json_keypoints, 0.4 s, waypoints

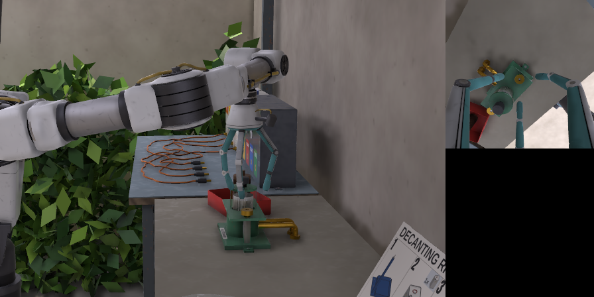R 592 -33 996, 4 1 -100, -99 -10 -4, 82, tips 0 -47 200, 41 24 200, -41 23 200. Camera 263 -1552 1377, 17 97 -18, 98 -18 0
{"arm": {"points": [587.0, -34.9, 1115.6, 642.1, -28.1, 997.7, 541.0, -38.6, 993.7], "thumb": [0.0, -47.4, 199.7], "index": [40.7, 23.6, 199.8], "middle": [-41.0, 23.5, 199.9]}}

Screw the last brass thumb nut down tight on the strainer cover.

{"arm": {"points": [503.0, -61.1, 1189.4, 590.3, -44.7, 1093.2, 491.6, -53.7, 1059.2], "thumb": [0.0, -48.5, 199.8], "index": [41.9, 24.8, 199.7], "middle": [-42.6, 24.3, 199.9]}}
